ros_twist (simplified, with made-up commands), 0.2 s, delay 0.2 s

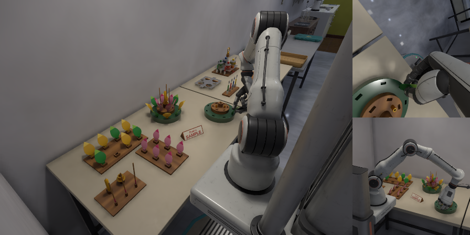R 324 -464 78, 37 40 -84, -91 -4 -42, 0, tips 21 55 176, 33 75 178, 9 76 178, -14 61 79, -31 60 72. Base. Camera -41 508 698, 53 -62 -57, -76 -65 -1

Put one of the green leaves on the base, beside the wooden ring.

twist: {linear: {x: 0.000, y: 0.000, z: 0.000}, angular: {x: 0.00, y: 0.00, z: 0.00}}
gripper: {position: 0.008}
thumb: {thumb_x: -0.001, thumb_y: -0.016, thumb_z: 0.000}
index: {index_x: 0.001, index_y: 0.019, index_z: 0.000}
middle: {middle_x: 0.000, middle_y: 0.020, middle_z: 0.000}
ring: {ring_x: 0.001, ring_y: -0.002, ring_z: 0.006}
little: {little_x: -0.003, little_y: 0.000, little_z: 0.005}
cmd_vel: {linear: {x: 0.000, y: 0.000}, angular: {z: 0.00}}
